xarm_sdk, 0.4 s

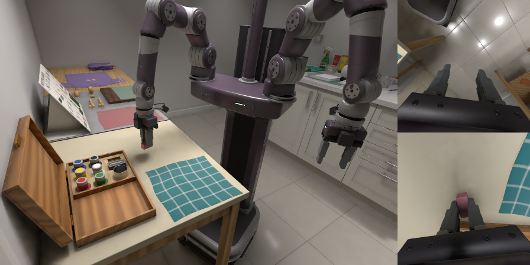R 397 -207 66, 0 0 -100, 11 99 0, 21. L 218 427 169, 0 -1 -100, -29 96 0, 54. Base. Camera 909 404 532, -73 -50 -47, -59 80 6
right.set_servo_cartesian([396.8, -207.3, 66.2, 179.8, 0.2, 173.5])
right.set_gripper_position(187)
left.set_servo_cartesian([217.5, 427.3, 169.2, -179.8, -0.4, -163.3])
left.set_gripper_position(487)
base.move(0.0, 0.0, 0.0)

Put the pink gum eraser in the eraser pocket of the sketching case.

right.set_servo_cartesian([487.2, -250.1, 80.8, 180.1, 0.3, 162.1])
right.set_gripper_position(144)
left.set_servo_cartesian([218.3, 426.9, 169.2, -179.8, -0.4, -163.3])
